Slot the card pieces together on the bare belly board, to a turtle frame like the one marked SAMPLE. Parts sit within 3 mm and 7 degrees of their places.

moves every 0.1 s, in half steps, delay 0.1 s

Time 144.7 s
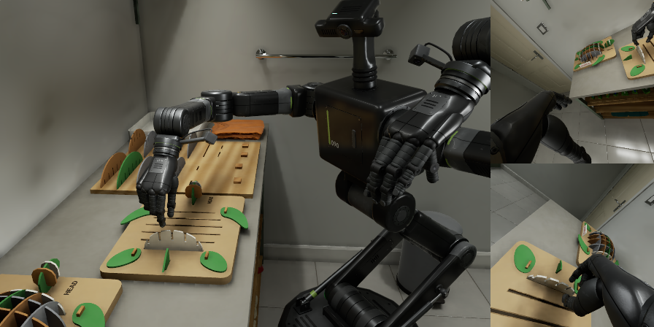C522 R453613455500600499473499404014t515526624i515567626m506544573r490540564l478539558e477573555 L557562385500600500590500543096t515512623i521394624m504394625r487393622l472396602e637565401

R479496620500530500500
R479496620500530500500m500500501e497492607
R479496620501530502500e504490606
R479496620501528502500e510492602
R479498620500528500500e516498600
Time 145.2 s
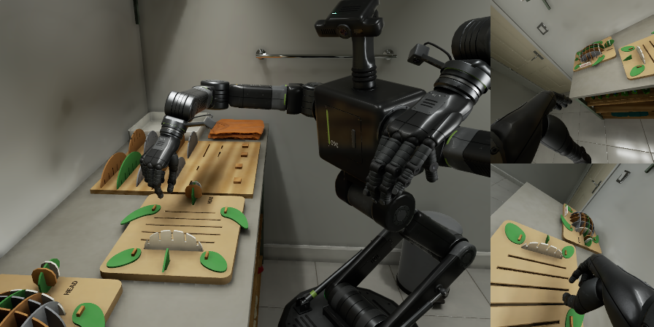C522 R447611484498600498450498414011t515528624i515565625m506544574r490540566l479539559e474571583 L557562385500600500590500543096t515512623i521394624m504394625r487393622l472396602e637565401

R477498621498528501500e522502598
R479498620498528501500e528502596
R480498621500530500500e533502592
R479496620500530500500e538504589
R479496620500530500500e543504585
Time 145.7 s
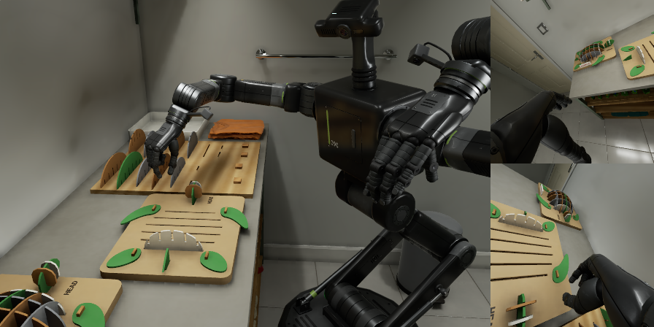C522 R441611516497600498428496431011t515528624i515565625m506544574r490540566l479539559e482571612 L557562385500600500590500543096t515512623i521394624m504394625r487393622l472396602e636565401

R477496621501528502500e546502580
R477496621501528502500e549500573
R479498620498530501500
R479498620498530501500
R479498620501530502500
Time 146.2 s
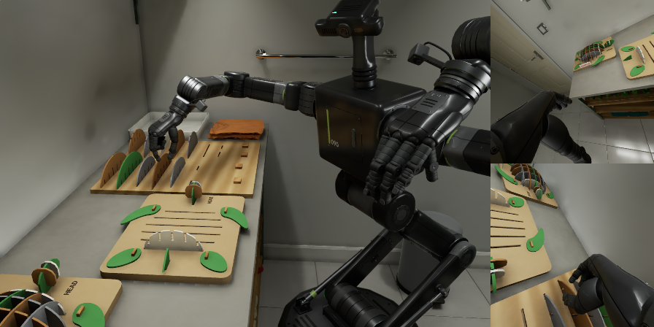C522 R436610542495600498415495448011t515528624i515565625m506544574r490540566l479539559e492572627 L557561385500600500590500543096t515512623i521394624m504394625r487393622l472396602e637565401

R478498618501528502500
R479498620500528500500
R479498620498530501500
R479496620500530503500
R478498618500530503500
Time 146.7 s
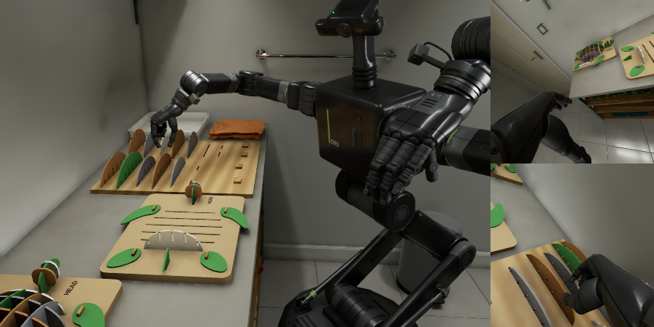C522 R429610574494600499404494474011t515528624i515565625m506544574r490540566l479539559e508574643 L557561385500600500590500543096t515512623i521394624m504394625r487393622l472396602e637565401

R478498618500530500500
R478498618500530500500
R477498621500530503500
R478498618500528503500
R479498617500528503500
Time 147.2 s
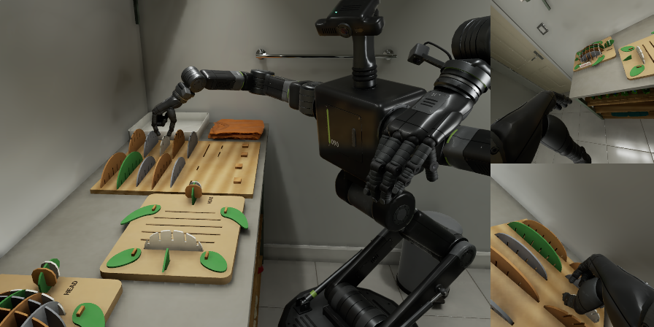C522 R424610604492600500400492499011t515528624i515565625m506544574r490540566l479539559e517574649 L557561385500600500590500543096t515512623i521394624m504394625r487393622l472396602e637565401

R479500610501528502500
R484518586501522502500
R489532553500514500500
R496526525e505506504
R499510508e503506500
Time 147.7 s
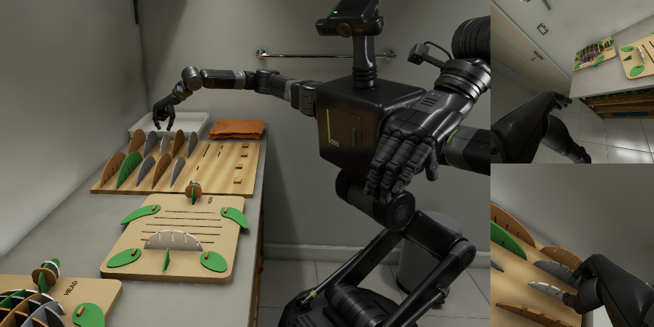C522 R420614625492600501402492517011t515528624i515565625m506544574r490540566l479539559e521574650 L557561385500600500590500543096t515512623i521394624m504394625r487393622l472396602e637565401

Re500504500
hold
hold
hold
hold
R499500496
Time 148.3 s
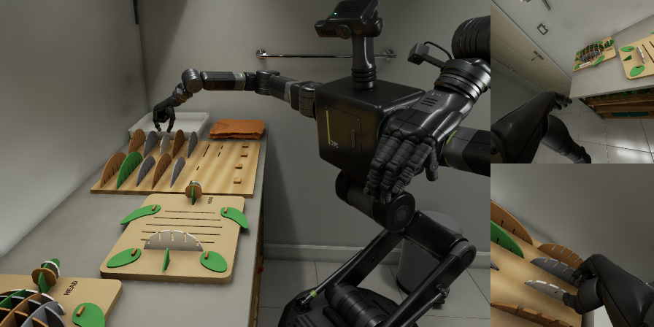C522 R419614625492600501402492517011t515528624i515565625m506544574r490540566l479539559e521575650 L557561385500600500590500543096t515512623i521394624m504394625r487393622l472396602e637565401

hold
R499500496
hold
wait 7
R501496502
hold
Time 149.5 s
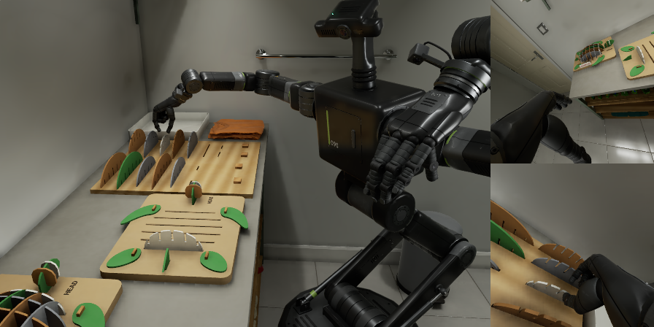C522 R419615625492600501402492517011t515528624i515565625m506544574r490540566l479539559e520575650 L557561385500600500590500543096t515512623i521394624m504394625r487393622l472396602e637565401

hold
hold
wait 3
R502514499t500505500i501495500
R503530500
R503540500t500505500i500495500
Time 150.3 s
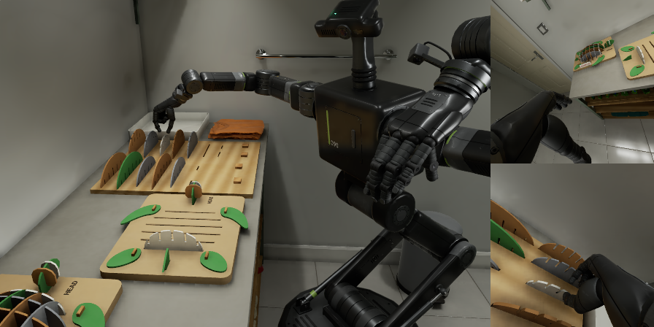C522 R420616625492600501402492517007t515531624i516563625m506544574r490540566l479539559e520575650 L557561385500600500590500543096t515512623i521394624m504394625r487393622l472396602e637565401

R500534500t500505500i500495500
R500526500t500504500i500495500
R500516500t500504500i501495500
R500508500t500505500i501495500
Rt500505500i501495500
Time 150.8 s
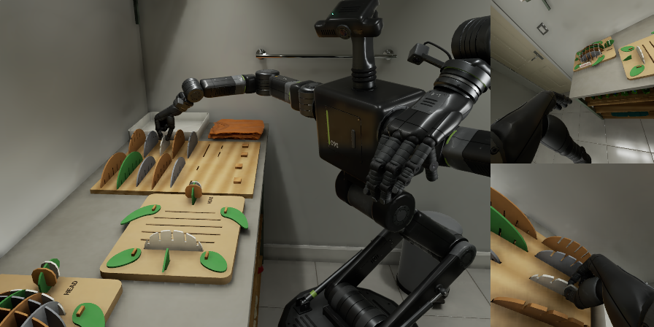C522 R420623625492600501402491517000t515538625i516555626m506544574r490540566l479539559e521575650 L557561385500600500590500543096t515512623i521394624m504394625r487393622l472396602e637565401

Rt500501500
Rt500504498i500495498m500500498r500500499l500500499
Rm500500497r500500497l500500498
R500496500t501508498i501494498m500500497l500500497
R500474500m500500497r500500497
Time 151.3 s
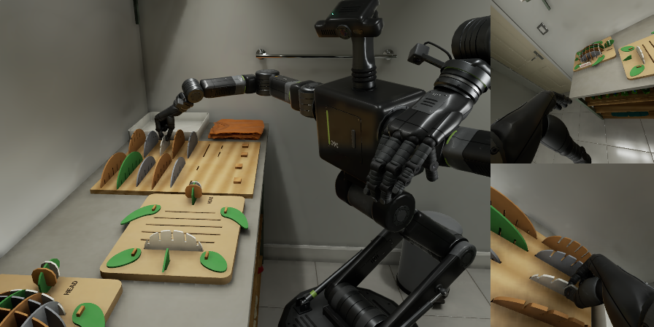C522 R420623625492600501402492517000t515538624i516554626m506544572r490540564l479539558e521575650 L557561385500600500590500543096t515512623i521394624m504394625r487393622l472396602e637565401

R500448497
R505420486500496503500i501493498m500500498r500501498l500501499
R509406471501490502500
R517416443500482500500
R524438418500472500500
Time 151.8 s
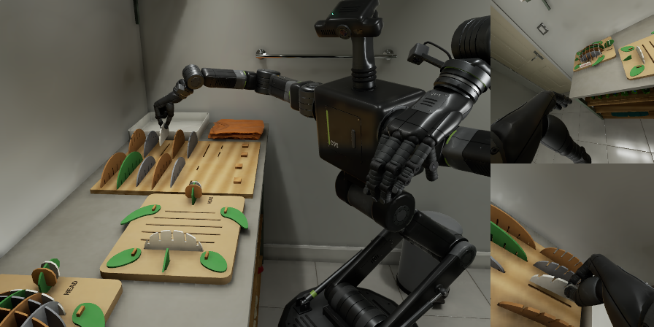C522 R421608622491600501401491513000t515539625i516554626m506544569r490541561l478540556e521575650 L557561385500600500590500543096t515512623i521394624m504394625r487393622l472396602e637565401

R528466400501466502500
R532482392503462500500
R533492389503462500500
R531496387500462500500
R531496387500462500500
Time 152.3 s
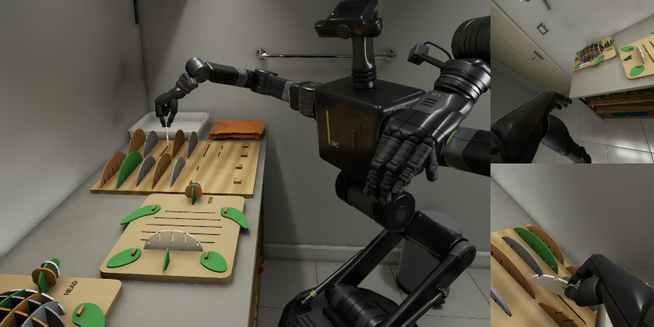C522 R428601596490599500402490483000t515539625i516554626m506544569r490541561l478540555e517574649 L557561385500600500590500543096t515512623i521394624m504394625r487393622l472396602e637565401

R533496389500460500500
R534496391501462502500
R533496389501462502500e459498475
R533496386501460502500e455494469
R531494387501460502500
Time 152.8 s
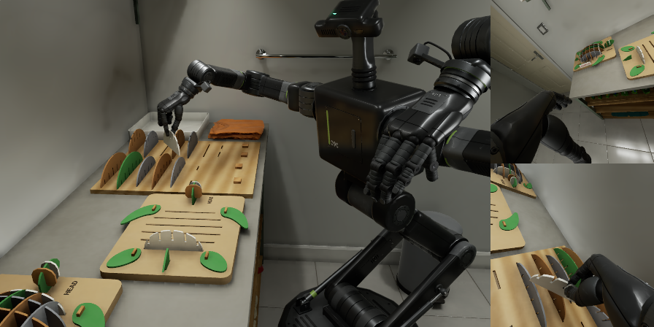C522 R436601569489599498413490452000t515539625i516554626m506544569r490541561l478540555e509575644 L557561385500600500590500543096t515512623i521394624m504394625r487393622l472396602e637565401

R531496390500462500500
R533496389500462500500
R534496391501462502500
R532496392501462502500e447496445
R532496392501462502500e448492439
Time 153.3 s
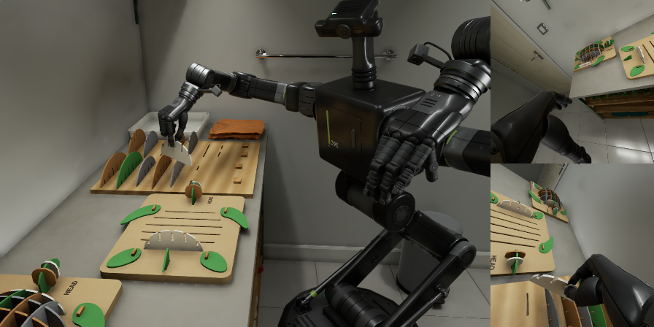C522 R444600541489599496433490426000t515539625i516554626m506544569r490541561l478540555e496574633 L557562385500600500590500543096t515512623i521394624m504394625r487393622l472396602e637565401

R533496389500462500500
R531494390500462500500
R532496392501462502500
R532498392501462502500
R533506394501462502500
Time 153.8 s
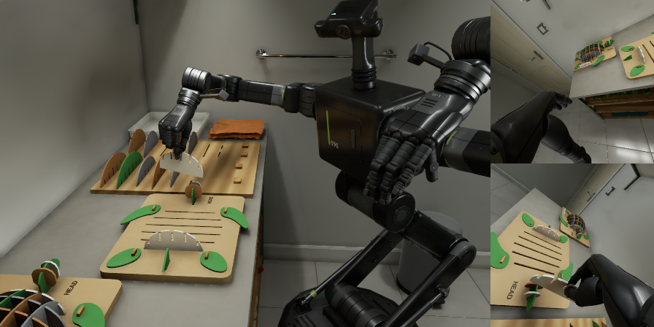C522 R453599511491599494464491407000t515539625i516554626m506544569r490541561l478540555e481573611 L557562385500600500590500543096t515512623i521394624m504394625r487393622l472396602e637565401

R529530404500466500500e469510421
R523554423500472500500e480518443
R514566452498482501500
R509564478
R503538498498498501500
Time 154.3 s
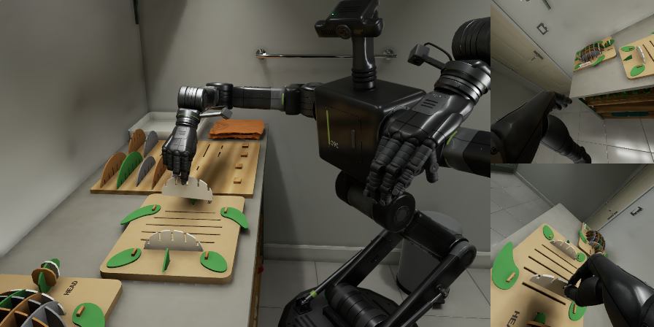C522 R458610494492599493483491402000t515539625i516554626m506544569r490541561l478540555e477577598 L557562385500600500590500543096t515512623i521394624m504394625r487393622l472396602e637565401

hold
hold
R501498502
hold
hold
